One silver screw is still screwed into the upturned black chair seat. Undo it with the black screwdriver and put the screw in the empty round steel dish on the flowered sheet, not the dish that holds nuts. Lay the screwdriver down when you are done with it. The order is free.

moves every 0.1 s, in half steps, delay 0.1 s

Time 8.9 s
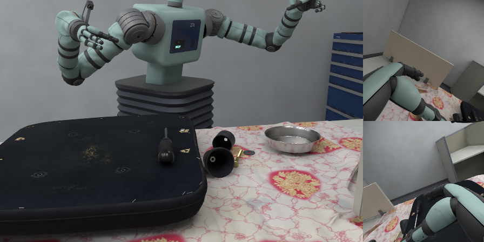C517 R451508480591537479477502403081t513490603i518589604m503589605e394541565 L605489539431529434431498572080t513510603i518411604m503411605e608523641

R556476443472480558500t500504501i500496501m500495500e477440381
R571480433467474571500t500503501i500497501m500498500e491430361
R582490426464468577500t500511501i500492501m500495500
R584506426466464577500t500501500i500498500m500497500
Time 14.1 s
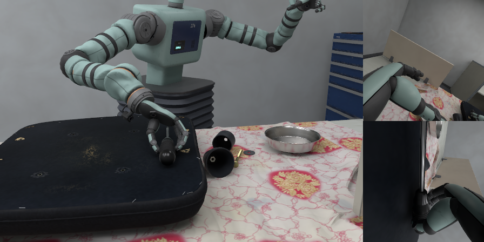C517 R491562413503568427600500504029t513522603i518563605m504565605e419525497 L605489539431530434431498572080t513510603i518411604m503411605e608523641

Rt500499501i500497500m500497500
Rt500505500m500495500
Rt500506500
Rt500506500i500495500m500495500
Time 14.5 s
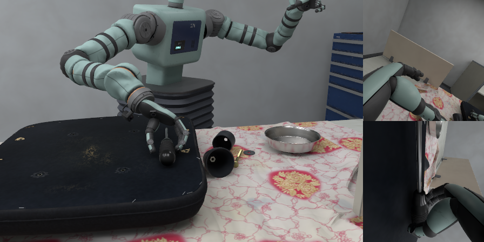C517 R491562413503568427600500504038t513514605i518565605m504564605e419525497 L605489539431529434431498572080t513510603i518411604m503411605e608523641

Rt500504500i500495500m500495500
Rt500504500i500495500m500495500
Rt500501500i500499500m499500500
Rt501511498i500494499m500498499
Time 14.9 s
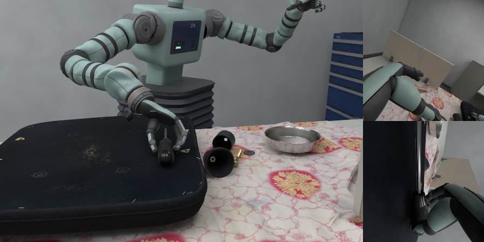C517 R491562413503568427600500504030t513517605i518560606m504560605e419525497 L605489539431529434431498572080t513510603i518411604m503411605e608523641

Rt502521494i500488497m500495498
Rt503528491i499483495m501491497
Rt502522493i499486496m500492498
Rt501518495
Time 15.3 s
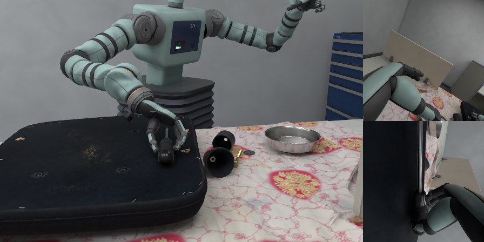C517 R491562412503568427600500504027t513520604i518560605m503560605e419525497 L605489539431529434431498572080t513510603i518411604m503411605e608523641

hold
Rm501492498
Ri500487497
R500494504
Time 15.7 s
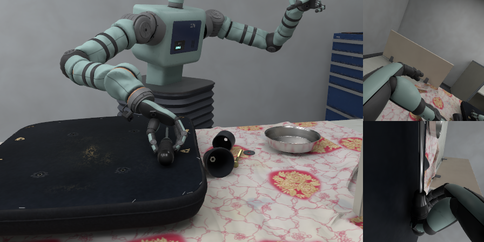C517 R491562412503568427600500504027t513520604i517559605m503560605e419525497 L605489539431529434431498572080t513510603i518411604m503411605e608523641

R498488504500502500500
R496482504500506500500
R487478509500520500500e493496505
R479478514500536500500e491512513
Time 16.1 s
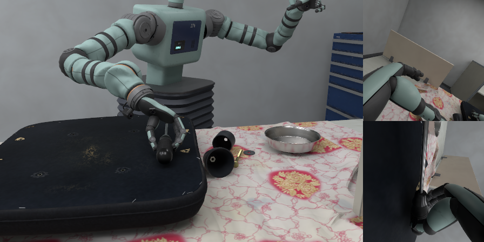C517 R490560413500568427600500500027t513520604i518559606m504560605e419524497 L605489539431529434431498572080t513510603i518411604m503411605e608523641

R464484519500556500500t501521494i499485496m500491497e500544520
R454490520500574500500t501524492i499484495m500490497e516570524
R448490517498582500500t502526491i499482494
R448490517498584500500
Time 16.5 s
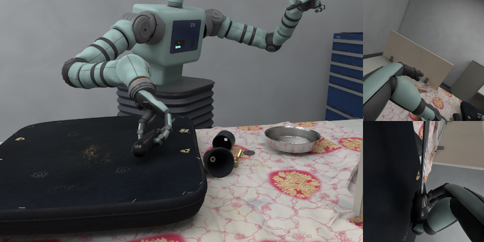C517 R481558416468569435590500456027t513520604i518559605m503560605e418531502 L605489539431529434431498572080t513510603i518411604m503411605e608523642

R448492517498584500500
R448494517498584500500
R450496517500578500500
R456500516502568500500
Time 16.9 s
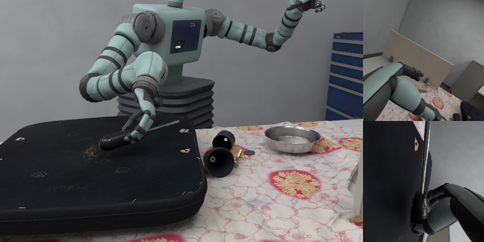C517 R468557420436569465548499412026t513520604i519558605m503560605e430544503 L605489539431530434431498572080t513510603i518411604m503411605e608523641

R469510511502550502500
R483518508500528502500
R493516505500512502500
R498512504t502520494i499487496m500492497
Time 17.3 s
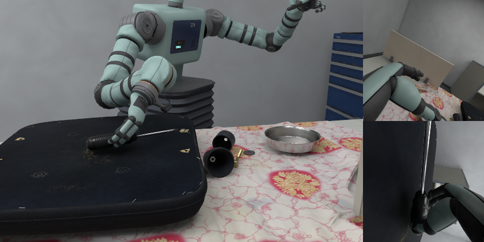C517 R462560423428568486518499402026t513520604i519558605m503560605e441550503 L605489539431529434431498572080t513510603i518411604m503411605e608523642

Rt500507499i499496499m500497499
R502500502t500499500i500501500m500501500
Rt500499500i500501500
Rt500499500i500502500m500502500
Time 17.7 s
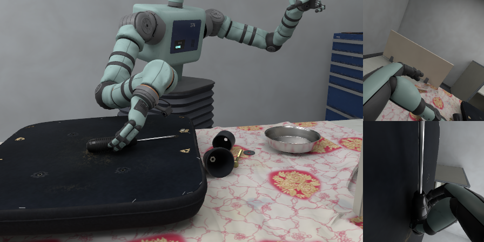C517 R462562423428568487517500401030t513518605i518560605m503561605e441551504 L605489539431529434431498572080t513510603i518411604m503411605e608523642

Rt500498500i500502500m500503500
Rt500494500i500505500m500506500
Rt500493500i500506500m500506500
Rt500496500i499504500m500503500
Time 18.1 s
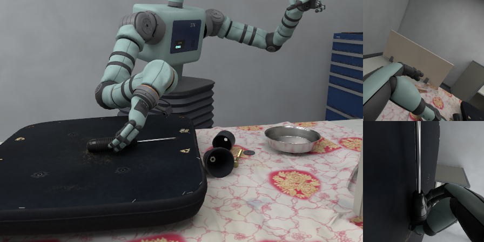C517 R462562423428568487517500402037t513514605i519564605m503565605e441551504 L605489539431529434431498572080t513510603i518411604m503411605e608523642

hold
R498496502500500498500t500499500i499502500m500501500
R498494504501500486500t500496500i500504500m500504500
R496490504505500472500
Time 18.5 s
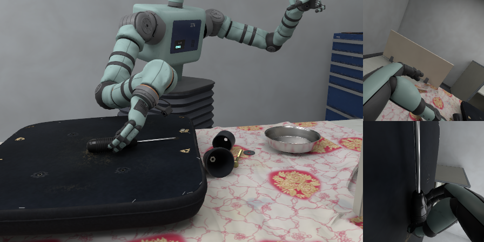C517 R462562423429570487517500402043t513511605i518567605m503567605e441551504 L605489539431529434431498572080t513510603i518411604m503411605e608523642

R494486501509500451500
R492486499513500431500
R488486501516500421500e495504508
R488486501514500417500
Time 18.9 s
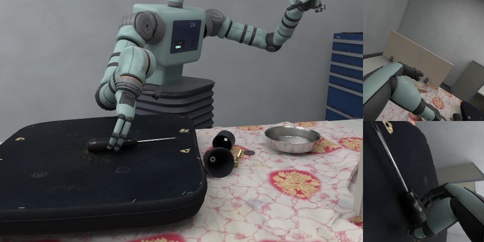C517 R462561423464593494517500402050t513508605i518570605m503571605e441552505 L605489539431529434431498572080t513510603i518411604m503411605e608523642

R488490501514500417500
R488494499516500415500
R490498499514500417500
R490504501514500417500
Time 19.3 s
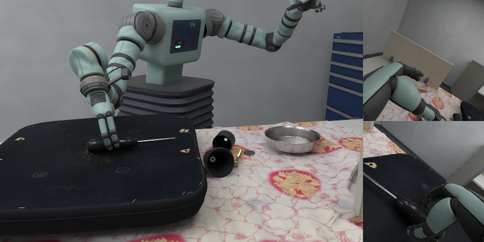C517 R461559423527596505517500402050t513508605i518570605m503571605e440553507 L605489539431529434431498572080t513510603i518411604m503411605e608523642

R490508501514500419500
R492506501513500425500
R496504502510500443500e513500495
R498502502506500462500
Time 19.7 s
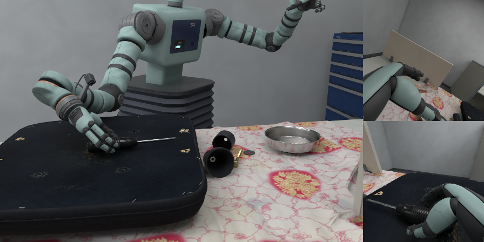C517 R461561423575564513517500402050t513508605i518570605m503571605e440554508 L605489539431529434431498572080t513510603i518411604m503411605e608523642

R500498504504500482500
hold
hold
hold
R498500502t500503500i500497500m500497500
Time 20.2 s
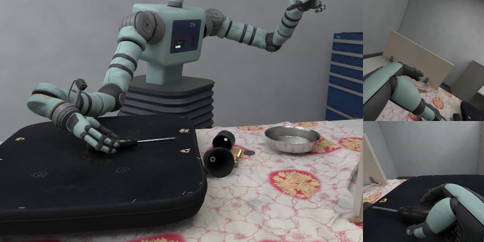C517 R461561423583554514517500401050t513508605i518570605m503571605e441554507 L605489539431529434431498572080t513510603i518411604m503411605e608523642

R494500499t500504500m500498500
Rt501513498i500492499m500496499
Rt500504500i500496500m500496500
R500496504t500504500i500495500m500495500
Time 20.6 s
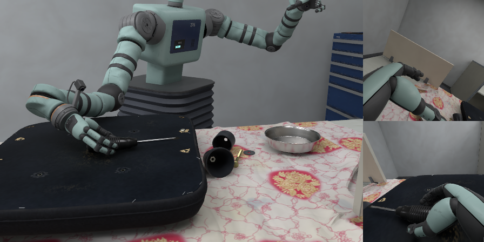C517 R460561422583554514517500402043t513512605i518567605m503568605e441553507 L605489539431529434431498572080t513510603i518411604m503411605e608523642

R500496504500498500500t499502500i500496500m500495500
Rt500503500i500495500m500495500
R500496502t500504500i500495500m500495500
Rt500503500i500501500m500495500
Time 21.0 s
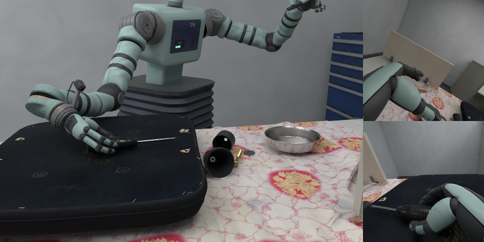C517 R460561422583554515518500402032t513517604i518561605m503563605e441553507 L605489539431529434431498572080t513510603i518411604m503411605e608523642

Rt500499500i500501500m500495500
Rt500504499i500497499m500499499
Rt501514497i499489498m500496498
Rt501521495i499486497m500495498
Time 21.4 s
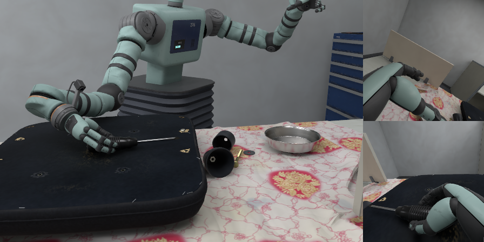C517 R460561422582554515518500402031t513517604i518561605m503559606e441553507 L605489539431529434431498572080t513510603i518411604m503411605e608523642

Rt501516496i500490498
Rt501518495i500488497m501494498
hold
Rt501518495
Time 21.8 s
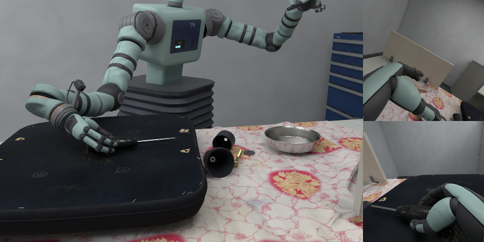C517 R460561422583554515518500402027t513520604i518559605m503559605e441553507 L605489539431529434431498572080t513510603i518411604m503411605e608523642

Rt501519495i499487497
Rt501520494i499487496m500493498
R500488502e492492503 L498488504e502486504
R500476502t502521494i499486496e477478508 L498476504e501464514
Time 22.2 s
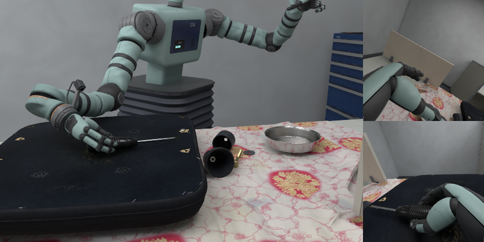C517 R460561422583554515518500402027t513520604i518558605m504559605e441553507 L605489539431529434431498572080t513510603i518411604m503411605e608523642

R498464504e471462511 L497464506e498446518
R497454506t503522493e471450511 L497456508498500498500e494438518
R498446504t503524492i499485495m500492497e471444507 L497448506e493432513
R500444502t503525491i499484495e475444506 L500444504e493430507
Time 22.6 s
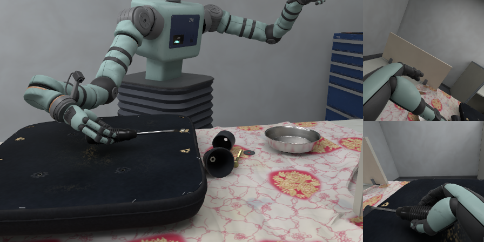C517 R460555422583554515518500402027t512520604i518558605m503559605e434546509 L605482539431530434431499572080t513510603i518411604m503411605e608512645

R500452502e482448504 L500452502e491440505
R500456502m501491497e487450505 L500460502e491448505
R500456502498500500500e490452503 L502460504e491448505
R500458502e492454503 L502460504e492452503
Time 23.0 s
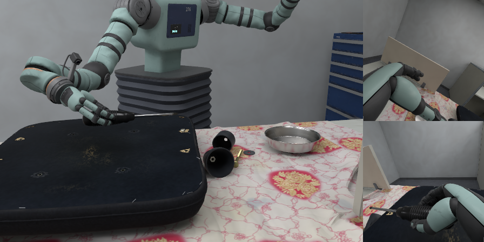C517 R460544422582554515518500402026t512520604i518558605m503559605e430534510 L604471539431530434431499572080t513510603i518411604m503411605e606498647

R500460504e492454503 L500462504e490454501
R500458504e492452501 L500462502e490452501
R500456502e492450501 L500458502e492450501
R500458502e494452501 L500460504e492452501
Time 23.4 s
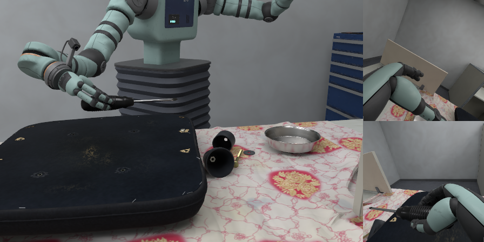C517 R460535422583554515518499402026t512520604i518558605m503559605e427524511 L605463539431530434431499572080t513510603i518411604m503411605e605487648

R500458504e494452501 L500460504e492452501
R500456504e494450501 L502458502e492450501
R500454504e492448499 L500456502e492448499
R500456502e494448499 L500458504e494450501
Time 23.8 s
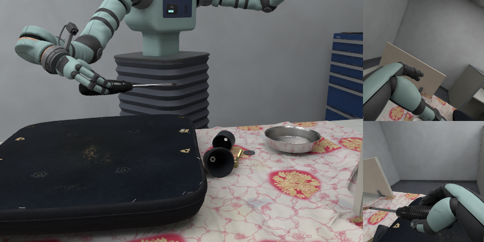C517 R460527422583554515518499402026t512520604i518558605m503559605e425513511 L605454539431530434431499572080t513510603i518411604m503411605e603476649

R500456502e494450499 L502460504e494450501
R500456502e494452499 L502460502500500502500e494452499
R500460504502500500500t504525492e494452499 L502462502e494454499
R500468504e496454500 L500470504e494458501
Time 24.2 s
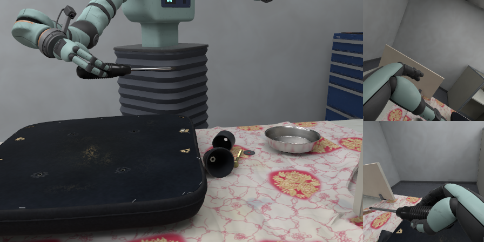C517 R460518422583554515518499402026t512520604i518558605m503559605e424502511 L605445539431529434431498572080t513510603i518411604m503411605e602465649

R500478502e496464500 L500480504e496468504
Re496482500 L502492504
hold
hold
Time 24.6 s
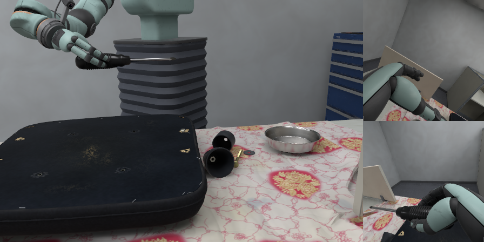C517 R460514422583554515518500402026t513520604i518558605m503559605e423494511 L605441539431529434431498572080t513510603i518411604m503411605e601458650

hold
R500494504
R499494506500500502500
R507496511499502508500
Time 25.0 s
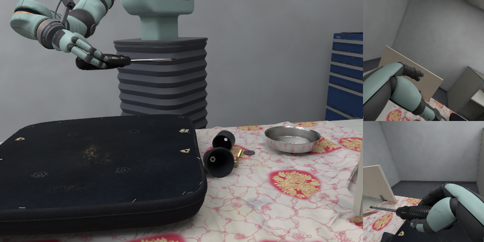C517 R460514422583554515518500402026t513520604i518558605m503559605e422495511 L605442538431529434431498572080t513510603i518411604m503411605e601459650

R517500516498504518500
R530508525499506532500
R543512536500508544500
R556512546501510556500
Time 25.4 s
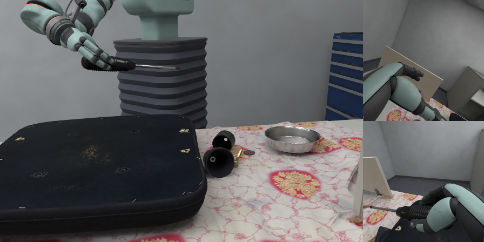C517 R464516425574566513515502401026t513520604i518558605m503559605e420497515 L605441539431529434431498572080t513510603i518411604m503411605e601459650

R565510551500512564500e498494496
R569504551500512566500e522490480
R568496549498512566500e543486466
R568490549499514568500 L500498502502500500500
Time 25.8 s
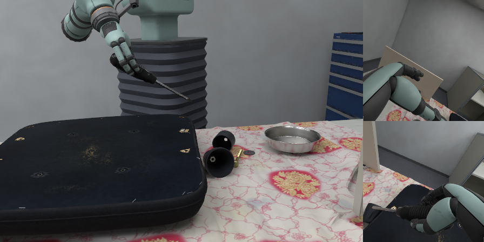C517 R477520435538592509504508400026t513520604i518558605m504559605e419497515 L605441539431529434431498572080t513510603i518411604m503411605e601458650

R568488549500514566500
R566488549500512566500
R566494549500512566500
R562500546500512562500
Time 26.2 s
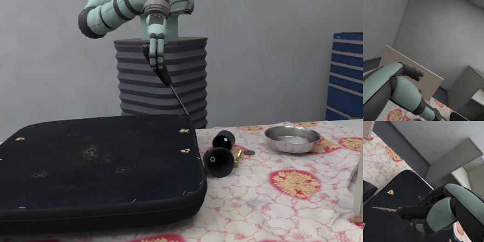C517 R490520444489599507490506401026t513520604i518558605m504559605e437495506 L605442538431530435431497572080t513510603i518411604m503411605e601458650

R554506539501510552500
R539508530500506538500
R524506522502504524500
R509502513
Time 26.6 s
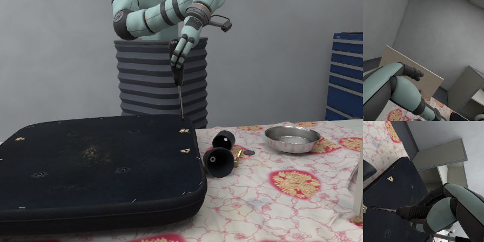C517 R500521452452587509482500402026t514520604i518558605m504559605e462497508 L606442539431530434431497572080t513510603i518411604m503411605e601458650

R500500504502500502500
hold
R498496502500500500500
hold
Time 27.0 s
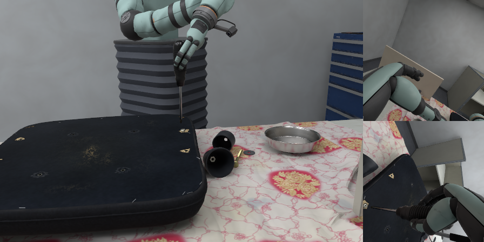C517 R501522453448585510481500402026t514520604i518558605m504559605e465497509 L605441539431530434431497572080t513510603i518411604m503411605e601458650

R500498502
R500508502500500498500
R500516504500500496500
R500514504
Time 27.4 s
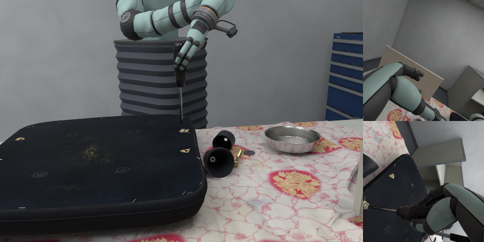C517 R502523453448585510481500402026t514520604i518558605m504559605e465497509 L606442539430530434431497572080t513510603i518411604m503411605e601458650

R498508502
R498506502
R500504504
R500502504
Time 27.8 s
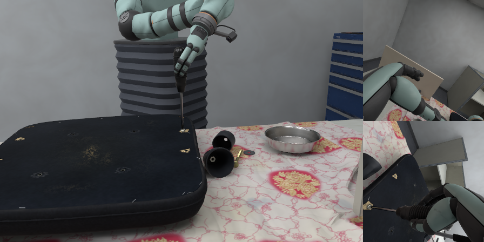C517 R502526453449586510481500402026t514520604i518558605m504559605e464498509 L605441539431530434431497572080t513510603i518411604m503411605e601458650

hold
R498498502t501525492m500492498
hold
hold
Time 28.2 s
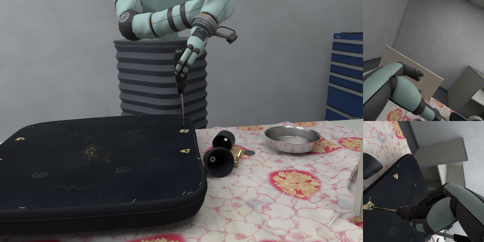C517 R502527454449586510481500402026t513520604i518558605m503559605e464498509 L605441539431530434431497572080t513510603i518411604m503411605e601458650

R498502502
R498504502
hold
hold
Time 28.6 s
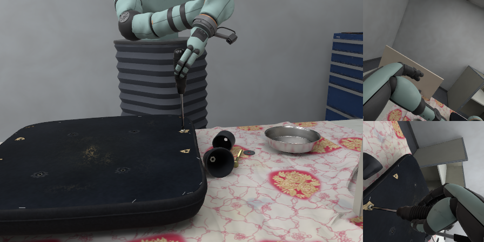C517 R502527453449586510481500402026t512520604i517558605m503559605e464497509 L605441539431530434431497572080t513510603i518411604m503411605e601458650

hold
R498502502500492498500
R498500502500480498500
R498498504502454498500
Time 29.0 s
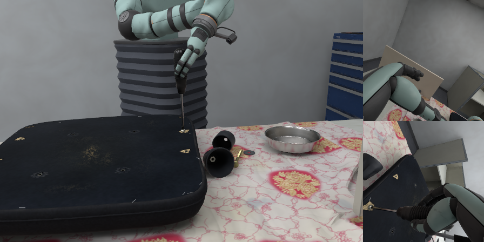C517 R502527453449586509483500401026t512520604i517558605m503559605e463497509 L606442539430530434431497572080t513510603i518411604m503411605e601458650

R497498508502426500500e399470464
R493500511500408500500e377448460
R491500513502398500500
R491500513502392500500t504525491
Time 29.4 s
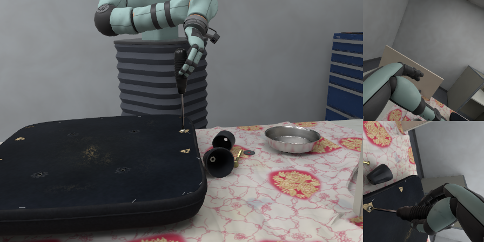C517 R502527454451586483532500405026t512520604i517558605m503559605e443492503 L606442539430530435431497572080t513510603i518411604m503411605e601458650

R491500511502390500500
R489500511502392500500
R489502507502396500500
R492500503502418500500
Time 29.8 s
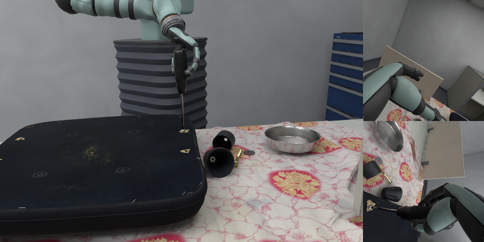C517 R501527455477586453590501457026t513520604i517558605m503559605e419473500 L605441539431530434431497572080t513510603i518411604m503411605e601458650

R492500501502444500500
R494500501502456500500
R494500501502458500500
R492500501502458500500
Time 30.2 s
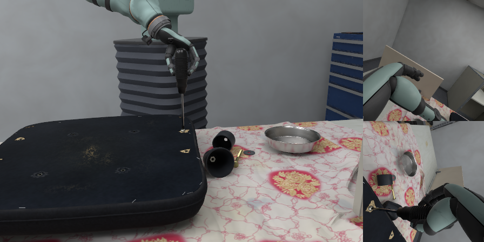C517 R501527456502586449600501505026t513520604i517558605m503559605e414458499 L605441539430530434431497572080t513510603i518411604m503411605e601458650

R490500497500462500500
R492500495498464500500
R494500499500464500500
R496500502502464500500
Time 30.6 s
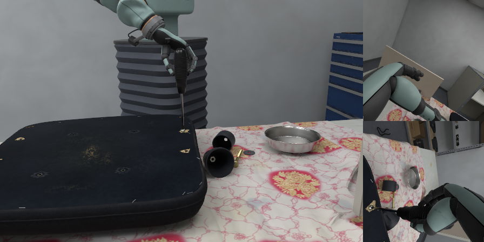C517 R500527455516586451594501533026t513520604i517558605m503559605e416452497 L605442539431530434431497572080t513510603i518411604m503411605e601458650

R496500500500462500500
R494500499500460500500
R494500497500438502500
R495500493500410502500
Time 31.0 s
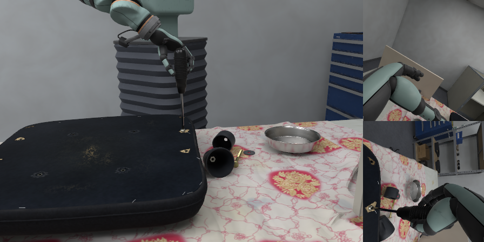C517 R500527455529586458581501558026t513520604i517558605m503559605e415460498 L605441539431530434431497572080t513510603i518411604m503411605e601458650

R495500491500396500500e604566482
R495498491500398500500e634560483
R496500496500420502500e628534486
R500500500500446502500
